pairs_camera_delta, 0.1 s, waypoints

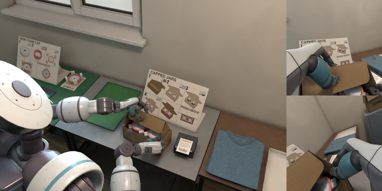R 99 252 1537, 41 -17 89, 90 20 -38, 0, tips 22 47 153, 25 65 155, 8 56 79. L 3 113 1582, 63 65 42, -53 76 -37, 8, tips 25 -39 151, 23 -82 154, 9 -54 80. Base. Camera 1376, -2 -73 -68

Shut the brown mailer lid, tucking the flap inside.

R: position x=+0 y=-2 z=-1 rotation rx=-0.1 ry=-0.1 rz=-0.2 thumb thumb_x=+0 thumb_y=-1 thumb_z=+0 index index_x=+0 index_y=+0 index_z=+0 middle middle_x=+0 middle_y=+0 middle_z=+1 | L: position x=+0 y=+5 z=+4 rotation rx=-0.2 ry=-0.6 rz=+0.6 grip=+7 thumb thumb_x=-3 thumb_y=+5 thumb_z=+1 index index_x=+0 index_y=-1 index_z=+1 middle middle_x=+0 middle_y=-1 middle_z=+2 | base forward=+0 left=+0 turn_left=+0.0
